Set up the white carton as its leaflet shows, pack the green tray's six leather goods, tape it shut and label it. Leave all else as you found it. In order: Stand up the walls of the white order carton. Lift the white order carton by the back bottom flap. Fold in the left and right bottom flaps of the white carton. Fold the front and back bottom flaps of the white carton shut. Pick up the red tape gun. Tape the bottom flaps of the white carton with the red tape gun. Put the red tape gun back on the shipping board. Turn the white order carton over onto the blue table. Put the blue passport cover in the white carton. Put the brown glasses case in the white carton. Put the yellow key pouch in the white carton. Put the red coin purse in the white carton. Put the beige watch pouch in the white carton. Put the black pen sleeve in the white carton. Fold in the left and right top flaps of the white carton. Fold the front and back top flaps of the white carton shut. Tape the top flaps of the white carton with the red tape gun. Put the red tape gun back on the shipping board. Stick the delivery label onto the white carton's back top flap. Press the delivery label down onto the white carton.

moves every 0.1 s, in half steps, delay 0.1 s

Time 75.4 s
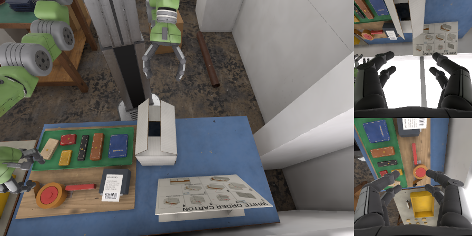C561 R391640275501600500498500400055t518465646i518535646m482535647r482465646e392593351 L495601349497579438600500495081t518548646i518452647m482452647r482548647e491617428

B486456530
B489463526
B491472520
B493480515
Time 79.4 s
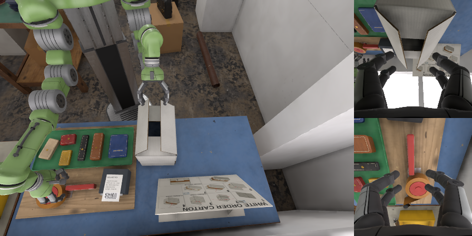C561 R389690270500600500508500400055t518465646i518535646m482535647r482465646e379642345 L484651354504579438600500506081t518548646i518452647m482452647r482548647e469665433

R502518504e502524495 L499518503e502522495
Re502512495 L501508502e502510495
hold
hold
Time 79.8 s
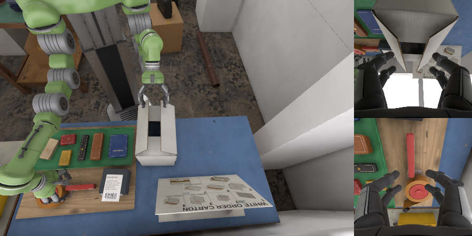C561 R389694270500600500508500400055t518465646i518535646m482535647r482465646e380647345 L484655354503579439600500506081t518548646i518452647m482452647r482548647e469670432

L500500504
hold
R499500503 L500502504
R500514504 L501514506
R500530504 L501532511500502500500
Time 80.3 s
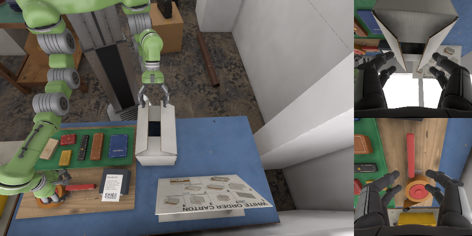C561 R389694270500600499509499400055t518465646i518535646m482535647r482465646e380648345 L484655354504579438600500506081t518548646i518452647m482452647r482548647e469671433

R501546506 L499542512
R501554506501502502500 L500544509502502499500
R502552504 L500542504504500500500
R502548504 L501540502e495518516
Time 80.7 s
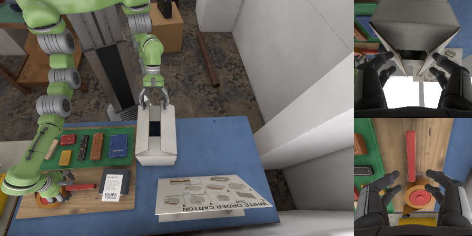C561 R389704270500600500508500400055t518465646i518535646m482535647r482465646e380654346 L484664356503579439600500505082t518549646i518451647m482452647r482548647e468678436

R501542502 L501540502503500501500e491514521
R502540504 L501542502i500502500
R500534504 L503540501504500500500i500503500
R501526502 L503536501t501500501
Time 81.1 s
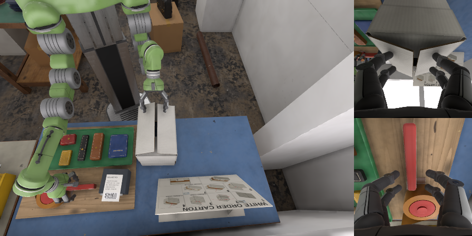C561 R389714270500600500508500400055t518465646i518535646m482535647r482465646e380659347 L483670356503580440600500505080t518548646i518452646m482452647r482548647e467681439

R501516502 L503528501i500501501
hold
hold
Li500499502
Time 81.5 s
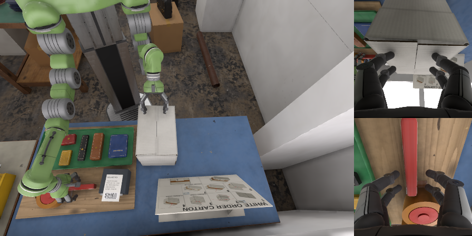C561 R389717270500600500508500400055t518465646i518535646m482535647r482465646e380660347 L483672356503580440600501505078t518547647i518453646m482452647r482548647e467681439

L505518502
Lt502501500
Rt500505500i500495500m500495500r500504500 Lt502502500
Li500499501
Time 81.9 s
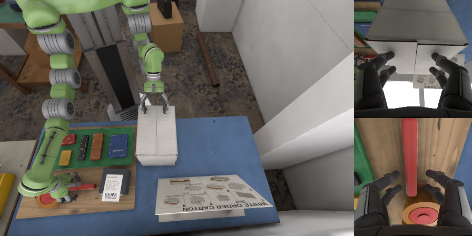C561 R389717270500600500508500400053t518466646i518534646m482534647r482466646e380660347 L484672356502580441600501505078t518547647i518453647m482452647r482548647e467681439

Rt500505500m500495500r500505500 Li500498501
Rt500504500i500496500m500495500r500504500 Lt502503500
Rt500504500i500496500m500495500r500504500
Rt500504500i500496500m500495500r500504500
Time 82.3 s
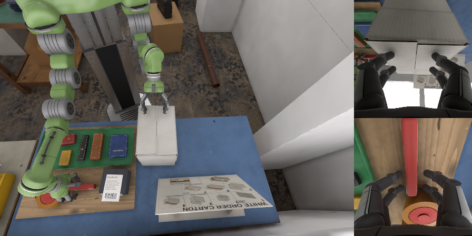C561 R389716270500600500508500400041t518472646i518529646m482528647r482471646e380660347 L484672356502580440600501504078t518547647i518453647m482452647r482548647e467681439

Rt500504500i500496500m500495500r500504500 Lt502503499i500497501
Rt500504500i500496500m500495500r500504500 Lt502504499
Rt500504500i500496500m500495500r500504500
Rt500504500i500496500m500495500r500504500 Lt501503500i500497501
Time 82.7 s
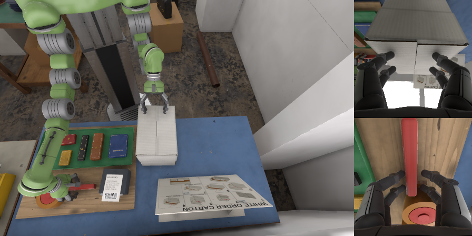C561 R389716270500600500508500400031t518477646i518524646m482522647r482476646e380660347 L484672356502580440600501505079t519548646i518453647m482452647r482548647e467681439

Rt500504500i500496500m500495500r500504500
Rt500504501i500496501m500495500r500504501 Li500496501
Rt500502500i500496500m500495500r500504500
Rt500499500i500495500m500495500r500505500 Lt500503501
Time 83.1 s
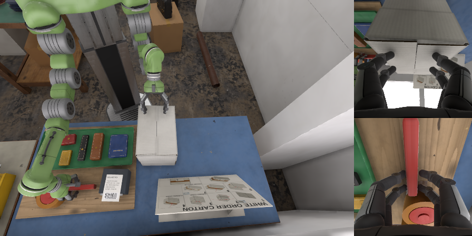C561 R389716270500600500508500400022t518481647i518519647m482517647r482480647e380660347 L484672356502580440600501505079t519548646i518453647m482452647r482548647e467681439

Ri500495500m500499500r500505500
Ri500495500r500501500
Rt500505499i500494498m500492497r500507498
Rt500517493i500478489m500475488r500524489 Li500495500
Rt500527487i500464478m500462477r500539478 Lt501504500
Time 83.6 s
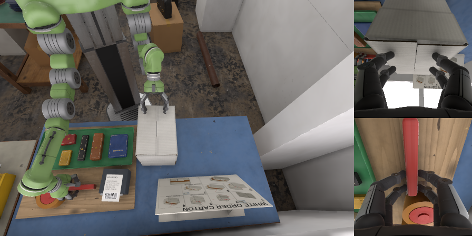C561 R389716270500600500508500400018t518481646i518515647m482515647r482481647e380660347 L484672356502580441600501505079t518548647i518453647m482452647r482548647e467681439

Rt500530484i500460474m500458472r500543473
hold
Rt500528485
hold
hold
hold
Li500494501
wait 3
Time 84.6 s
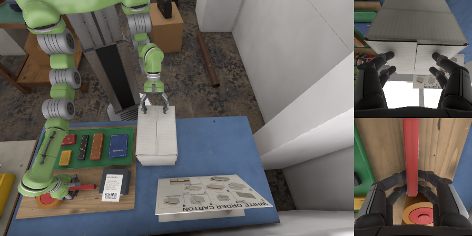C561 R389717270500600500508500400015t518483646i518514646m482514646r482483646e380660347 L484672356503580441600501505079t519548647i518453647m482452647r482548647e467681439

Lt500505500
hold
hold
Li500493500
hold
hold
R503496501 Lt501503500
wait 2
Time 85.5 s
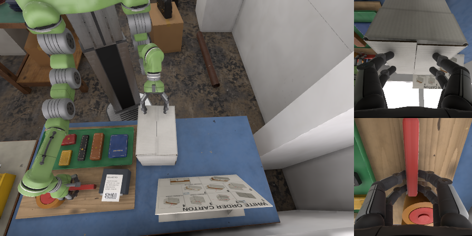C561 R389716270500600500508500400015t518483645i518514646m482514646r482483646e380660347 L484672356502580441600501505081t518549647i518452646m482452647r482548647e467681439

R501498502
R501494502
R501474502
R501446502
R508416503498500496500
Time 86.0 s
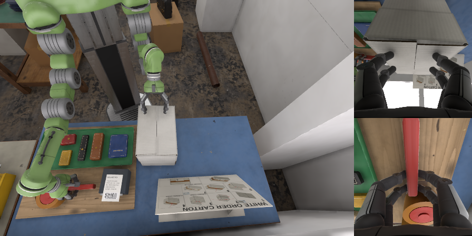C561 R389712270500600500508500400015t518483645i518514646m482514646r482483646e380657346 L484672356503581441600501505081t518549647i518452646m482452647r482548647e467681439

R517396507499500494500 Lt501503501
R536396513499500485500
R558406519500500475500e503454505
R571416524501498468500
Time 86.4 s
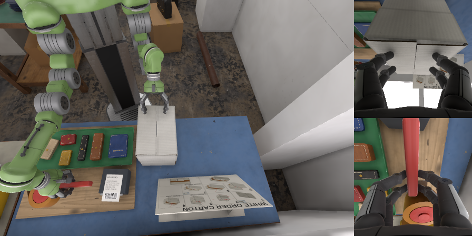C561 R396692273513599500508499400015t518483645i518514646m482514646r482483646e379647347 L484672356503580441600500506081t518548647i518452646m482452647r482548647e467681439

R576418524500498466500
R576422524502498465500 Lt501503500
R576422524502500465500e504476507
R577422525502500465500e504484507 Lt501503499i500494501
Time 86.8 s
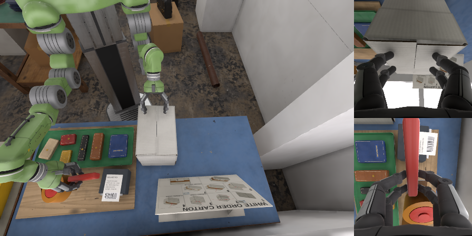C561 R412676277538593501508498400015t518483645i518514646m482514646r482483646e379640350 L484672356503580441600500506081t518548647i518452646m482452647r482548647e467681439

R577422525500498466500e506488508
R577422525500498466500e506492508
R577422525501498463500e508496507
R578424524501500463500e509500504 Le498510501
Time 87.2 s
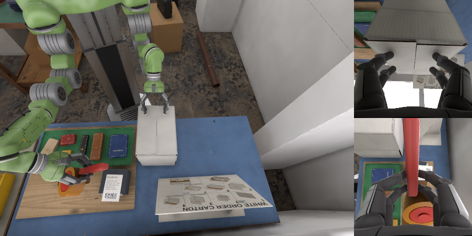C561 R426662282558582502508497400015t518483645i518514646m482514646r482483646e380639351 L484672356502580441600501505081t518548646i518451647m482452647r482548647e467681439

R580426523501500463500
R584432522500498462500
R586436518499498460500m500458471
R592444515501500459500
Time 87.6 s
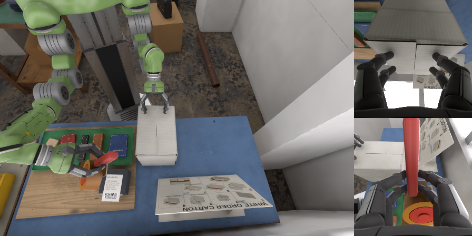C561 R444647286578562503508495400015t518483645i518515646m482514646r482483646e382640353 L484672356502580441600501505081t518548646i518451647m482452647r482548647e467681439

R595448513500500457500
R596452511499498455500 Lt501502501
R596452511501498454500
R598452510501500454500
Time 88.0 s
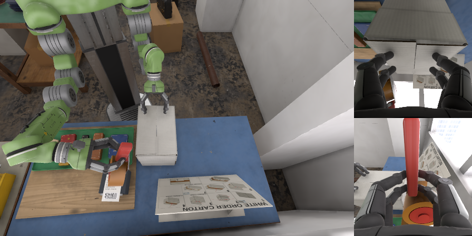C561 R464635289594535505507494400015t518483645i518514646m482514646r482483646e387645353 L484672356502580441600501505081t518548647i518451647m482452647r482548647e467681439

R596454511499500455500 Lt501503500
R584462510499500460500 Li500495500
R567468508499502469500
R539480505500502482500 Li500496500
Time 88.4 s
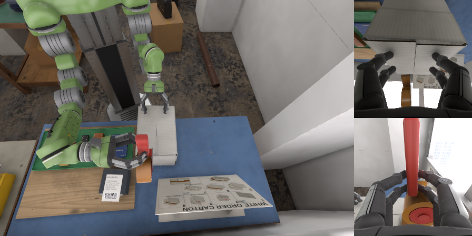C561 R485625291600503505506493400015t518483645i518514646m482514646r482483646e396651354 L484672356502580441600501505081t518547647i518451647m482452647r482548647e467681439

R513490502 Lt501504500
R501496502
R501498502499500498500
Li500496501
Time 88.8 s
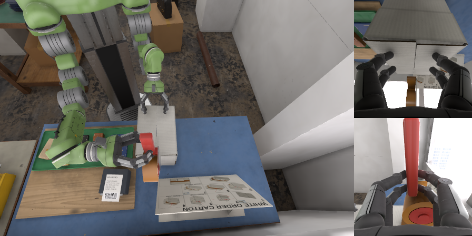C561 R486624291600500505505493400015t518483645i518514646m482514646r482483646e397651354 L484672356503580441600501505081t518548646i518451646m482452647r482548647e467681439

hold
R501500502
R500516500
R500534500503500501500 Li500497501
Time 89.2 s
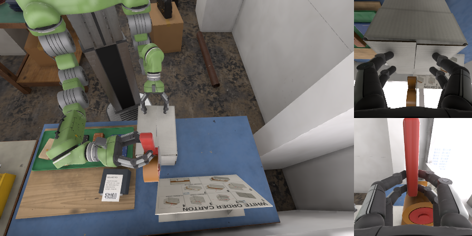C561 R486625291600500505505493400015t518483645i518514646m482514646r482483646e397652355 L484672356502580441600501505081t518548646i518451647m482452647r482548647e467681439

R501554497
R501564497504500500500
R500566500504500500500
R501560506504500500500 Lt501503501
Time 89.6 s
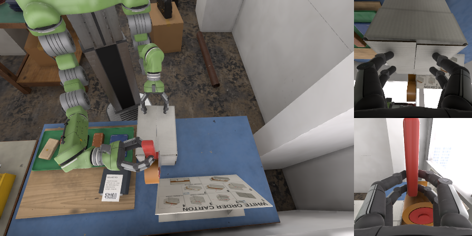C561 R486638290600500505505497400015t518483645i518514646m482514646r482483646e396659356 L484672356502580441600501505081t518548646i518451647m482452647r482548647e467681439

R500538522504500500500
R500516538
R499502546i500462476
R501500545r500538475
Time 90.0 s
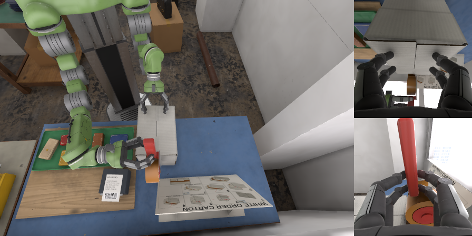C561 R486644296600500504504497400015t517482645i518514645m482517646r482486646e395665361 L484672356503580441600501505081t518548647i518452647m482452647r482548647e467681439

R501500540505498502500 Lt501503500
R502500533507498501500t502529485r500535477
R502500521
R504500512509498500500i500464477m500452470r500533479
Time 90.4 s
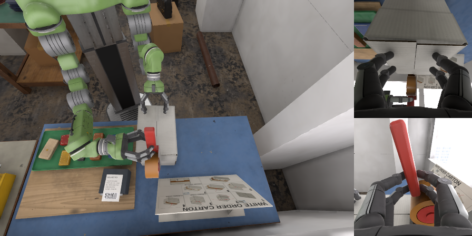C561 R485644301600500504504496400015t516482646i518513645m482520647r482488645e394669366 L484672356503581441600501505081t519549647i518452647m482452647r482548647e467681439

Lt501502500
hold
R502498508
R502492508
R503484510507498501500 Lt500502500
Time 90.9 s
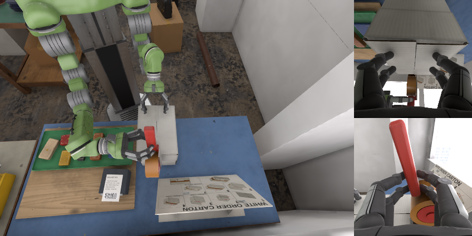C561 R485644302600500504504495400015t516482646i518513645m482520647r482488645e394669366 L484672356503581441600500505081t519549647i518451647m482452647r482548647e467681439

R502474512504498500500
R503468514504498500500 L501520497
R503466514504498500500i499464477m499452469r499533480
R502466512504498500500 Lt500501500i500498500
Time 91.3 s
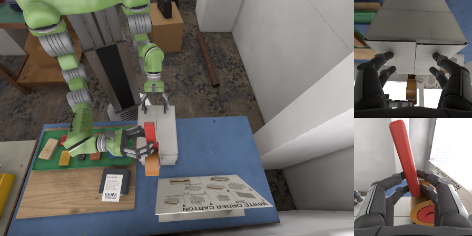C561 R486639303600500504504493400015t516482646i518513645m482520647r482488645e394668366 L484672356502581441600501505082t519549647i518451647m482452647r482548647e467681439

R502464512504498500500t503530484i499464478m499452469r499532480
R501464511504498500500i499464478m499452469r499532480
R502466499504498500500i499464478m499452469r499532480
R502470486503500501500i498464477m499452468r498532480
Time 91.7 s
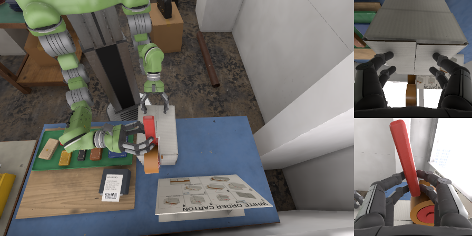C561 R485632304600500505505489401015t516482646i518513646m482519647r482488645e395664365 L484672356503581441600501506082t518549646i518451646m482452647r482548647e467681439

R503476485498500501500i498464477m499452468r498533480 Lt501500500i500499501
R502480495493500499500i498463477m498453469r498534480
R499484512490500498500i498463477m498454470r498535479 Li500499502
R500490525486500498500i498463477m498454469r498537478
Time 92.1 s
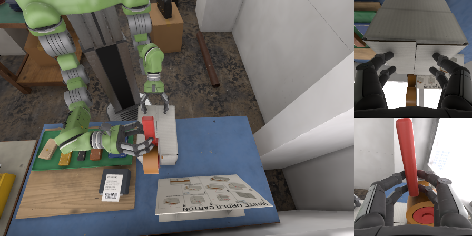C561 R486628303600500505505482402015t518482646i518513646m482516646r482485646e395662363 L484672356503581441600501505082t518549646i518451646m482452647r482548647e467681439

R501492531484500499500i498463477m498455469r498538477 Lt501499501
R500492534484498499500i498463477m498455470r498538477
R499496532486498498500i498463477m498455469r498538477
R500500530486500498500i498463477m498455469r498538477
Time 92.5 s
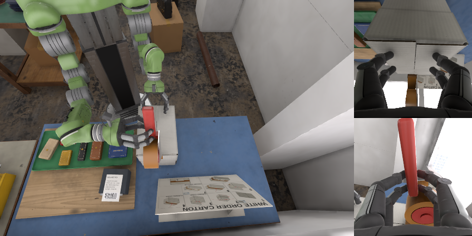C561 R485627309600500505505471404015t518482646i518513646m482515646r482484646e395665366 L484672356502580441600501505082t518549647i518451647m482452647r482548647e467681439

R499504528487500500500i498463477m498456469r498539476
R499508528488498499500i498463477m498456469r498539476
R501508527488498499500i498463477m498456469r498539476 Lt500499500
R500510525488500499500i498463477m498456470r498539476 Li500500501
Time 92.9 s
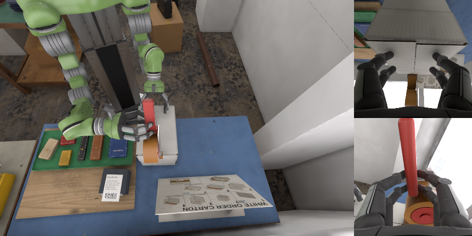C561 R485628315600500505505461408015t518482646i518513646m482515646r482484646e394669370 L484672356502580441600501505082t518549647i518451647m482452647r482548647e467681439

R500512525488500499500i498463477m498456470r498539476 Lt501498500
R501512527489500501500i498464477m498456470r498539477
R500510534492500502500i498464477m498456470r498538477
R500508538496500500500i498464477m498456469r498538477
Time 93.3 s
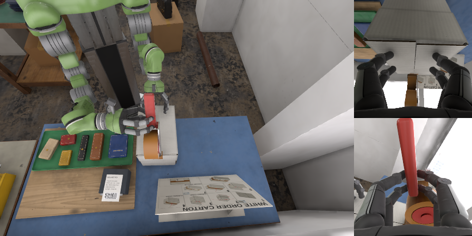C561 R485630321600500505504453412015t518482646i518513646m482516646r482485646e393673375 L484672356502580441600501505082t518548646i518451647m482452647r482548647e467681439

R498504544i498464477m498455469r498538477
R499504546500498500500i498464477m498455469r498538477 L502516499
R499502546i498464477m498455469r498537477 L510500502497498499500
R499502546i498464477m498455469r498538477 L522482502493496499500
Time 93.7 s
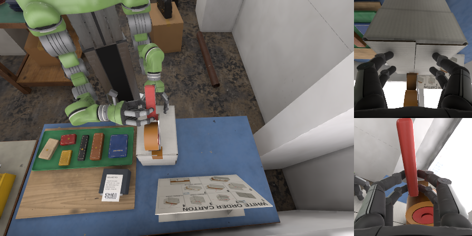C561 R484630330600500505505451413015t518482646i518513646m482516646r482485646e392677381 L485672356502580440600501506081t519547647i518450647m482452647r482548647e467681439

R499502546502500499500i498464477m498455469r498537478 L546478505490490503500i500502500
R498500548i498464477m498455469r498537478 L569486511490484507500t500501500i500501499
R497502549i498464477m498455469r498537478 L580498515492482511500t499501500
R497502547501498502500i498464477m498455469r498537478 L581500512492482511500
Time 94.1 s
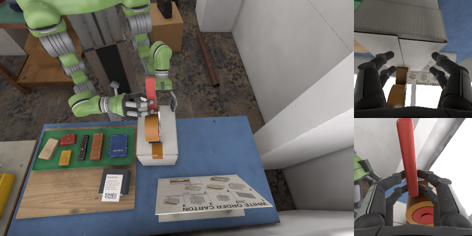C561 R484630340600500505504450414015t518482646i518513646m482516646r482485646e390680387 L498669358504577436599507515079t519547647i518452647m482452647r482548647e472681440

R498502530i498464477m498455469r498537478 L577502509490480512500
R499502512502500499500i498464477m498455469r498538478 L571506510489480513500t500501500
Ri498464477m498455469r498537478 L544510511488480515500
Ri498464477m498455469r498537478 L517514511488480520500
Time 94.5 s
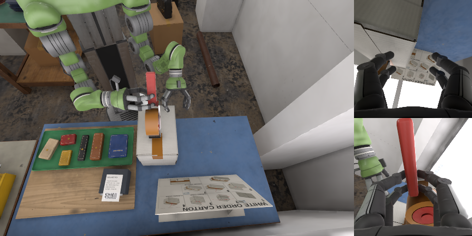C561 R484630344600500505504449414015t518482646i518513646m482516646r482485646e390681390 L512670359506572431594519527080t518548647i518452647m482452647r482548647e476683442

Ri498464477m498455469r498537478 L500510509490486515500
Ri498464477m498455469r498537478
Ri498464477m498455469r498537478
Ri498464477m498455468r498537478
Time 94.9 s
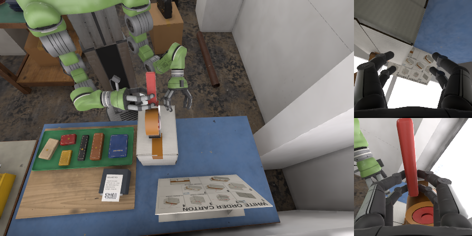C561 R484630344600500505504449414015t518482646i518513646m482516646r482485646e390681390 L512672360506569428591526532080t518548647i518452647m482452647r482548647e475685445

Ri498464477m498455468r498537478
Ri498464477m498455468r498537478
R498502510i498464477m498455468r498537478 L499502503497496504500
R498504530500500500500i498464477m498455468r498537478 L499510507491488514500
R496506548497500499500i498464478m498455469r498537479 L497518511486482521500
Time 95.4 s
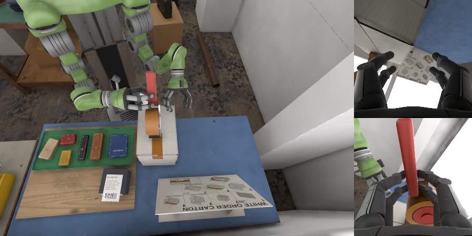C561 R484631346600500505504448414015t518482646i518513646m482516646r482485646e389682391 L512673360505568427588531535080t518548647i518452647m482452647r482548647e475687446

R496508556495500498500i498464478m498455469r498537479 L498522513485482524500
R497508558493500499500i498464478m498455469r498537479 L498528510488486520500
R498510556493498499500i498464478m498455469r498537479 L497536504490492516500
R497510554495498498500i498464478m498455469r498537479 L498534501494498510500
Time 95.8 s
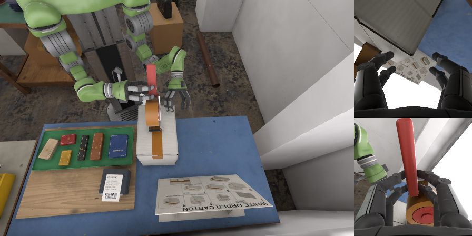C561 R483632358600500505504442418015t518482646i518513646m482516646r482485646e386685399 L512678362504561421579547540082t519548647i518451646m482452647r482548647e470692452

R497510554495500498500i498464478m498455469r498537479
R497510554496500500500i498464478m498455468r498537479 Li500505501
R497510554496498500500i498464478m498455468r498537479 Li500508501
R497510554493498499500i498464478m498455468r498537479 Li500509501
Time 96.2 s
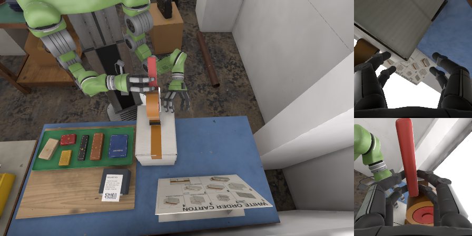C561 R483634369600500505504437422015t518482646i518513646m482516646r482485646e383688406 L512680362502560420577550539087t519548647i518446646m482452647r482548647e470693453

R497512554493500499500i498464478m498455468r498537479 Li500511501
R497514554493500499500i498464478m498455468r498537479 Li500512501
R497516554491498500500i498464478m498455468r498537479 Li500513501
R496518552490498498500i498464478m498455468r498537479 Li500514501
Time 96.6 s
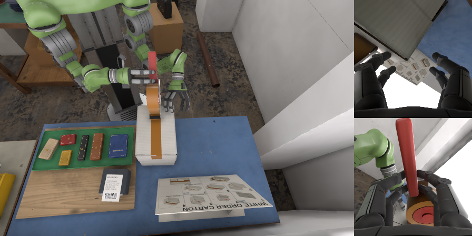C561 R482637381600500505504430428015t518482646i518513646m482516646r482485646e378691413 L511680362502559420577550539086t519548647i518446646m482452647r482548647e470693453

R497518551490498498500i498464478m498455468r498537479 Li500514501
R497518551491500500500i498464478m498455468r498536479 Li500515501
R498518553491500500500i498464478m498455468r498536479 Li500516501
R497518554490498498500i498464478m498455468r498536479 Li500516501
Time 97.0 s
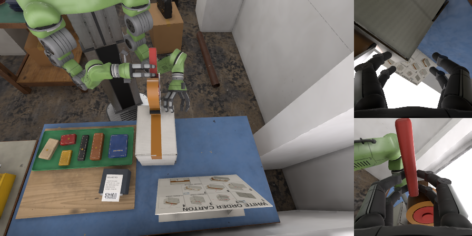C561 R481641392600500505503423436015t518482646i518513646m482516646r482485646e372694419 L511679362501559420577551539085t519548647i518448646m482452647r482548647e470693453

R497518551490498498500i498464478m498455468r498536479 Li500517501
R497518551491500500500i498464478m498455468r498536480 Li500517501
R498516548491500500500i498464478m498455468r498536480 Li500518501
R498514544493498499500i498464478m498455468r498536480
